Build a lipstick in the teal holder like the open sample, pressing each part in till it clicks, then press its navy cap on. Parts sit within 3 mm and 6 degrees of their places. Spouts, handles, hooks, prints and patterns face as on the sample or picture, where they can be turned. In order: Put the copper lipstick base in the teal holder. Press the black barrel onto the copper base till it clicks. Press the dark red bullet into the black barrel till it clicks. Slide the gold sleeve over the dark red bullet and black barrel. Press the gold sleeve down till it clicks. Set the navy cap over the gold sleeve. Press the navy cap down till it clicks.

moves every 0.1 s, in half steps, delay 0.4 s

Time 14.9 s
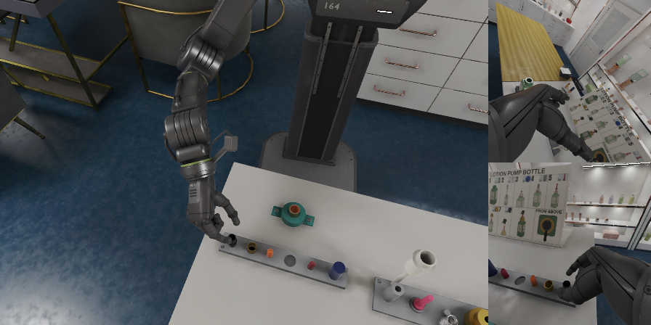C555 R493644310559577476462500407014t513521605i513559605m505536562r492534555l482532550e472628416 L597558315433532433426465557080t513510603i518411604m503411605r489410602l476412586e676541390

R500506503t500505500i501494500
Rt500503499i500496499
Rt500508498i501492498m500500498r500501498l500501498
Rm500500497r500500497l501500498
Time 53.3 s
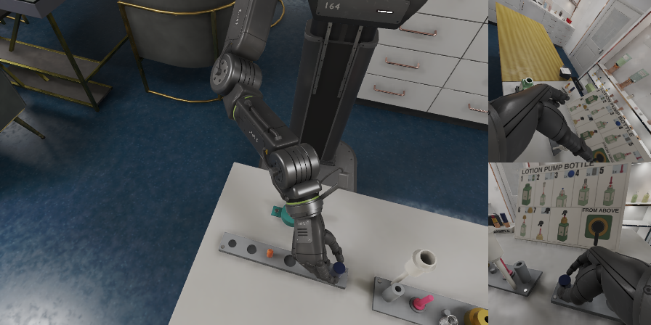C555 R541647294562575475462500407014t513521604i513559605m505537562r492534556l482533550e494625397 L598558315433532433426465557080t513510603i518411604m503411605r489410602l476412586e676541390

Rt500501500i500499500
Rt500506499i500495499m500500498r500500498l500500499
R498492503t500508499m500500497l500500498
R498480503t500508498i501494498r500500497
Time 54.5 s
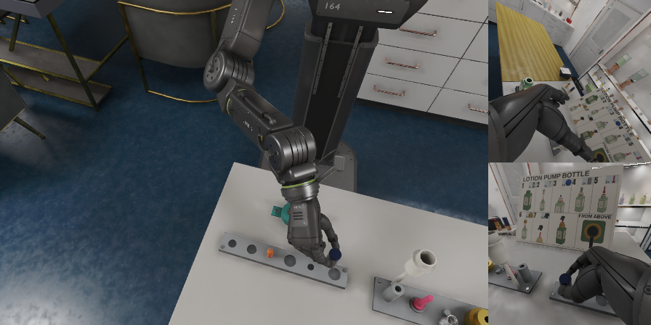C555 R537640300561575474462499408008t513525604i513555605m505537557r492534551l482533546e490626399 L598558315433532433426465557080t513510603i518411604m503411605r489410602l476412586e676541390

R462468576e444494551
R472486556t501506499r500501499
R483500537
hold
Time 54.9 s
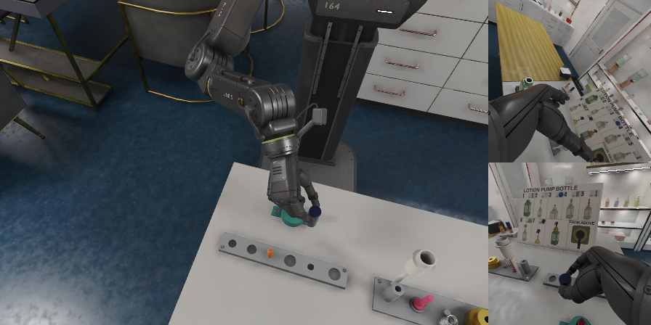C555 R529630316561575474461499408008t513525604i513555605m505537555r492534549l482534544e478628409 L597558315433532433426465557080t513510603i518411604m503411605r489410602l476412586e676541390

hold
R498500503
hold
hold
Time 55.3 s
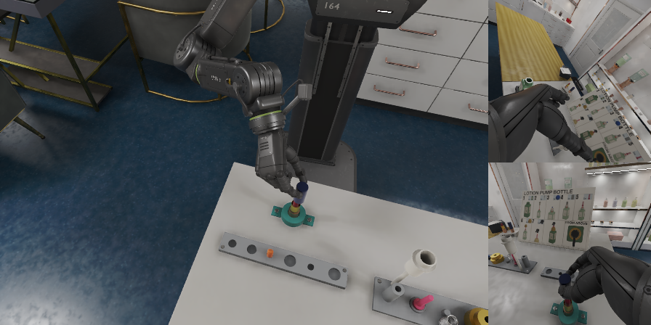C555 R524628325561575474462499408009t513524604i513555605m505537555r492535549l482534544e470627417 L597558315433532433426465557080t513510603i518411604m503411605r489410602l476412586e676541390

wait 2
R499500504
R498504506
R498506506
R499510504
R499512502
R499514502
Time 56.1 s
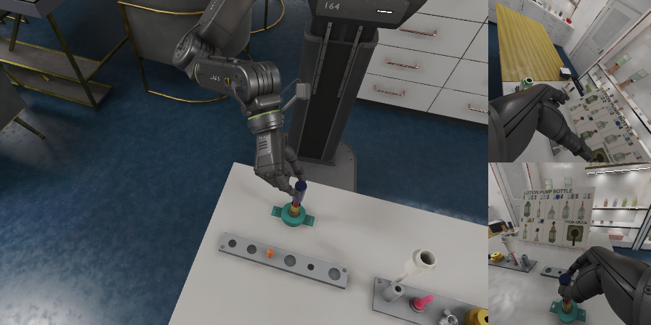C555 R524628325562575475462500407009t513524604i513555605m505537555r492535548l482534544e470627418 L597558315433532433426465557080t513510603i518411604m503411605r489410602l476412586e676541390

R499514502
R500512503
R500512503
R500512503
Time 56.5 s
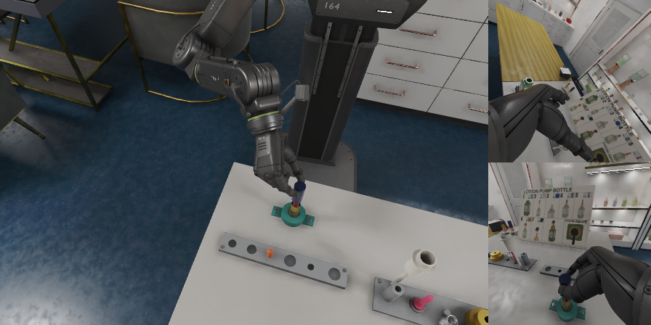C555 R524630326562575475462500407009t513524604i513555605m505537555r492535548l482534544e470628419 L597558315433532433426465557080t513510603i518411604m503411605r489410602l476412586e676541390

R499514502
R499514502
R499514502
R500512503
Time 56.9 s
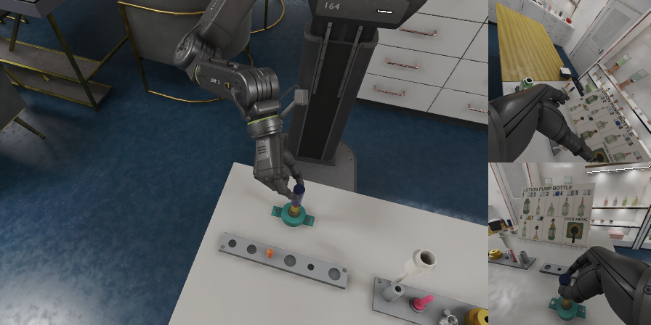C555 R524632326562575475462500407009t513524604i513555605m505537555r492535548l482534544e470628420 L597558315433532433426465557080t513510603i518411604m503411605r489410602l476412586e676541390

R500512503
R500512503t502507498
R499514502
R499514502
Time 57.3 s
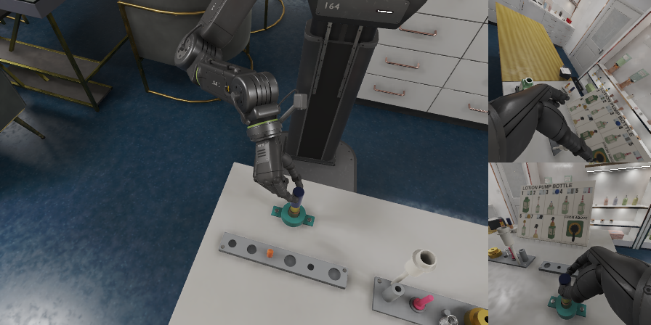C555 R524634326562575474462500407009t513524604i513555605m505537555r492535548l482534544e470629421 L597558315433532433426465557080t513510603i518411604m503411605r489410602l476412586e676541390

R499514502
R500512503
R500510503
hold
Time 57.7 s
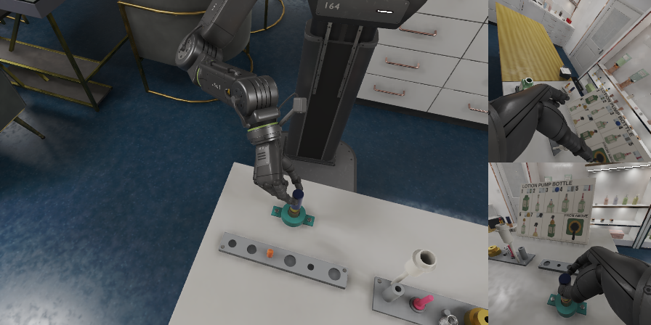C555 R524637326562575475462500407008t514525604i513555605m505537555r492535548l482534544e471630422 L597558315433532433426465557080t513510603i518411604m503411605r489410602l476412586e676541390

hold
hold
hold
Rt500503499i500497499
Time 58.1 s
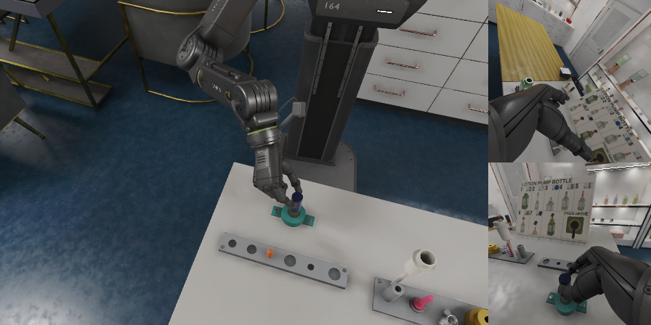C555 R524639326562575475462500407008t514525604i513555605m505537555r492535548l482534544e471631422 L597558315433532433426465557080t513510603i518411604m503411605r489410602l476412586e676541390

Rt499500500i500499500
Rt500499500i500501500
Rt500498500i500502500
Ri500502500
Rt500498500i500502500
Rt500498500m500500502r500500502l500500501
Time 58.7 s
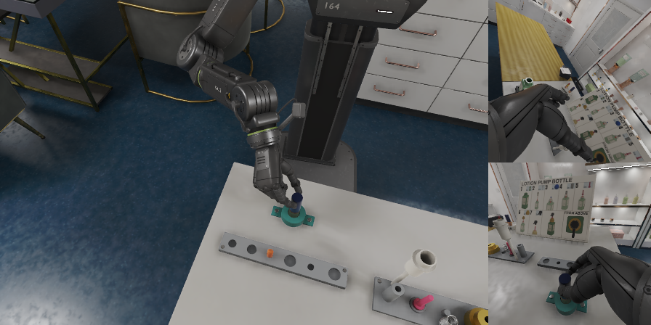C555 R524640326562575475462500407009t514524604i513555605m505537555r492535548l482534544e471631422 L597558315433532433426465557080t513510603i518411604m503411605r489410602l476412586e676541390

Rm500500505r500498503l501498502
R502490501503500507500m500500505r500497503l500499505
R503474502508500520500m500500505r500498503l500499504
R505468504508500526500t499499500m500499503r500500502
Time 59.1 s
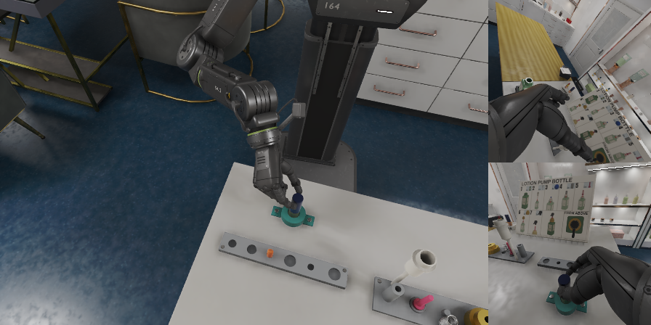C555 R524639326562575475462500407012t513522604i513558605m505537555r492535548l482534544e471631422 L597558315433532433426465557080t513510603i518411604m503411605r489410602l476412586e676541390

R505476504508500520500m500500502r500500502
Rm500500501l500500501
R500496503r500500501
Rr500501501
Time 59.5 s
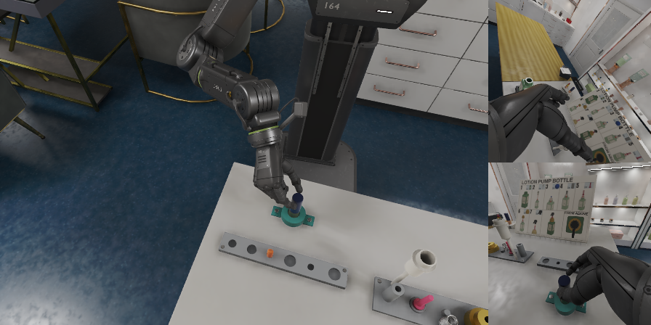C555 R524638326559577476462500407014t513521604i513559605m505537560r492533552l482533548e471630421 L597558315433532433426465557080t513510603i518411604m503411605r489410602l476412586e676541390

Rr500501502
Rt500504500i500495500
hold
Rt500504500i500495500
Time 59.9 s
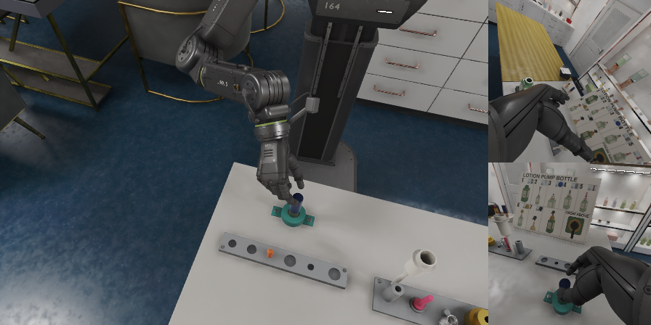C555 R524636326552583478462500407015t513520604i513559605m506536562r492533554l482533549e472628417 L598558315433532433426465557080t513510603i518411604m503411605r489410602l476412586e676541390

Rt500504500i500495500
Ri500495500
Rt500503500i500495500
Rt500504500
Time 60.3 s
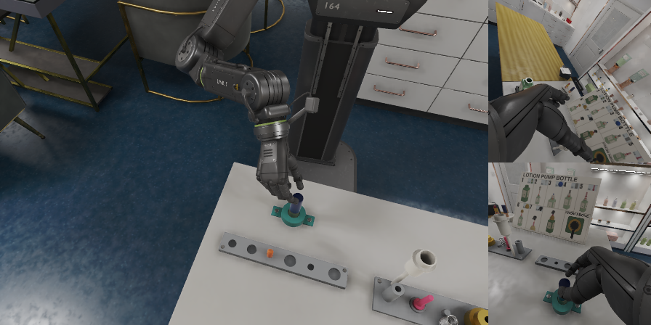C555 R524636326552583479462500407010t513523604i513555605m506536562r492534556l482533550e472628417 L597558315433532433426465557080t513510603i518411604m503411605r489410602l476412586e676541390

Rt500504500
Rt500502500i500499500
Rt500503499i501494498r500500499
R499502502t500501500i500499500
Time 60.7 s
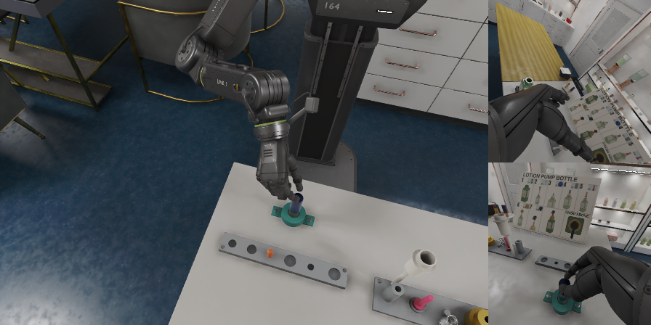C555 R524636326552583479462500407003t513527604i513549606m506536562r492534556l482533550e472628417 L597558315433532433426465557080t513510603i518411604m503411605r489410602l476412586e676541390

R499510502t500503499i500497499
R499516502500498500500t500507498i501494498m500500498r500500498l501500499
R499520502500496500500t500500501i500502500m500500501r500500501l501500501
R499524502
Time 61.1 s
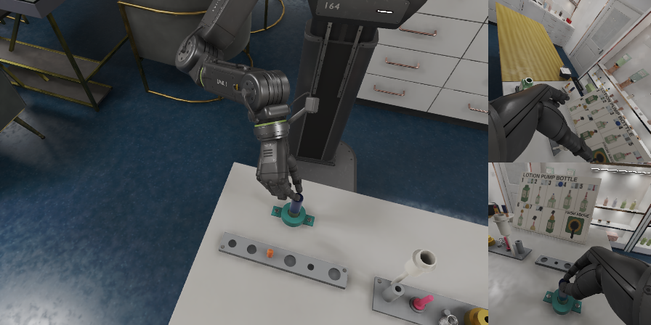C555 R524636326552583479462500407000t513530604i514545605m506536562r492534555l482533550e472628417 L597558315433532433426465557080t513510603i518411604m503411605r489410602l476412586e676541390

R500528500500496500500i498508503l500500501
R501530498t499498501i498508503
R501532498i498509503
R501534498t498498500i498511503
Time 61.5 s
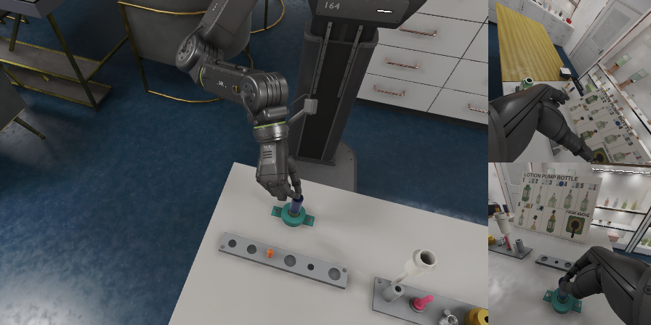C555 R524637326552583479463499407000t513532604i515542603m506536562r492534555l482533550e471628417 L598557316433532433426465557080t513510603i518411604m503411605r489410602l476412586e676541390

Ri497513503
Ri497514503
Rt497498501i496515504
Ri497511503
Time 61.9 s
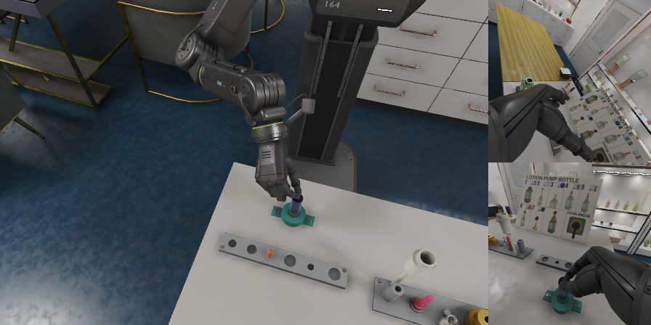C555 R524637326553582478465498406000t514532604i515542604m506536563r492534556l482533550e471628418 L598557316433532433426465557080t513510603i518411604m503411605r489410602l476412586e676541389

Rt499504499i499502501m500500499r500500499l500500499
R501530498t500510496i501496498m500500497r500500497l500500498
R501512498t500511496i501494498
R501492498m500500497l501500498
R502476497t499512495i500493497m500500497r500500498l501500498
R502462501e493482483
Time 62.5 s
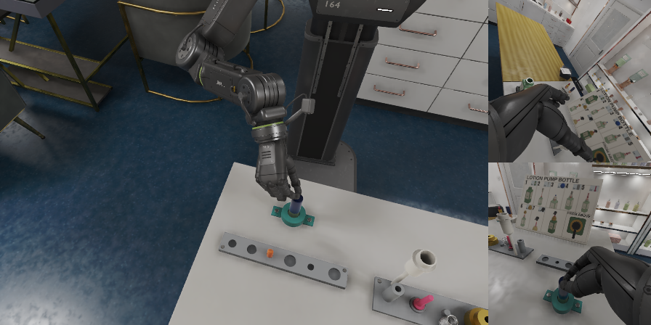C555 R524637326553582478465498406000t514533604i515542603m506537562r492534555l482533550e471628418 L598557316433532433426465557080t513510603i518411604m503411605r489410602l476412586e676541389

R499448512t500504498i500499499m499500500e479468485
R493440527t500490501i499511502m500500502r500500502l500500501e463454490
R483436544t500482501i499519502l500500503e443442503
R477438560t500482502i499518502m500500502e428432517
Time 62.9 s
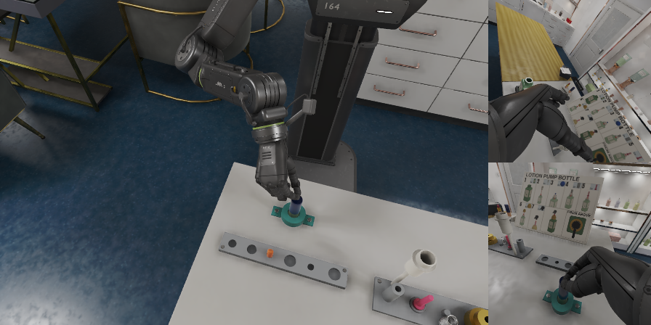C555 R524636326552583480465500406000t513535603i514543603m506537558r492534552l483533547e471628417 L597558315433532433426465557080t513510603i518411604m503411605r489410602l476412586e676541390

R472450566m500500502r499500502e427430529
R475460566m500500503l500500501e437434533
R479472554t500498500m500500502e449446532
R485482541e465458524
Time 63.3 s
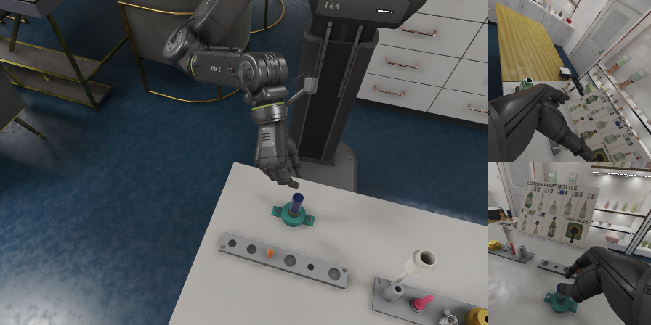C555 R523626330552583479464499407010t513524604i513556605m505537560r492534554l483533549e466622416 L598557315433532433426465557080t513510603i518411604m503411605r489410602l476412586e676541390

R492490524e479474515
hold
hold
hold
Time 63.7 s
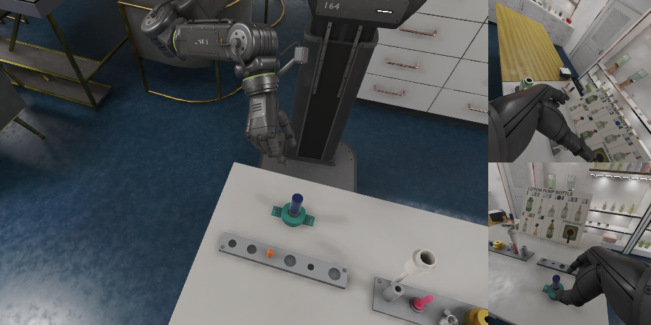C555 R519620340552583479464499407021t513516605i513563606m505537562r491534555l482533550e455611421 L597557315433532433426465557080t513510603i518411604m503411605r489410602l476412586e676541390

hold
hold
hold
hold
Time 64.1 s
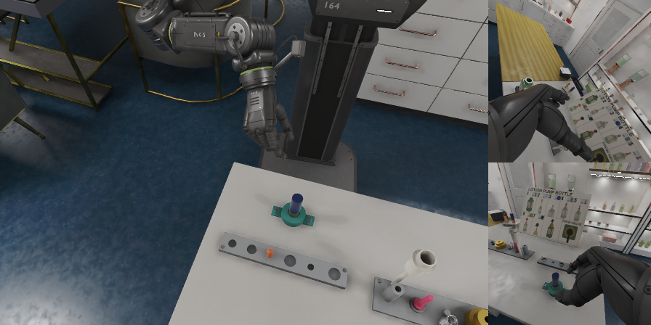C555 R518619342552583480465499406021t513516605i513563606m505537562r491534555l482533550e452608423 L597558315433532433426465557080t513510603i518411604m503411605r489410602l476412586e676541390

R499500502
hold
hold
hold
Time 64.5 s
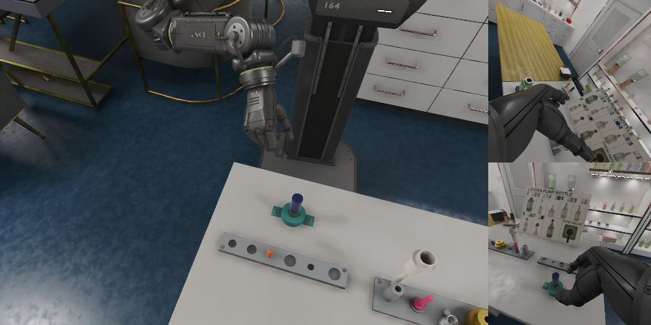C555 R518619342552583480465499406021t513516605i513563606m505537562r491534555l482533550e452608423 L597558315433532433426465557080t513510603i518411604m503411605r489410602l476412586e676541390

hold
hold
hold
hold
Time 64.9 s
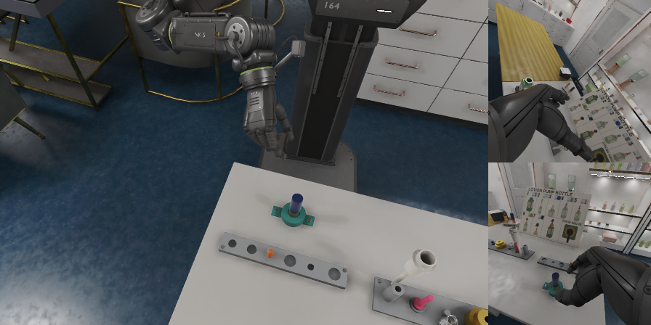C555 R518619342552583480465499406021t513516605i513563606m505537562r491534555l482533550e452608423 L597558315433532433426465557080t513510603i518411604m503411605r489410602l476412586e676541390

done
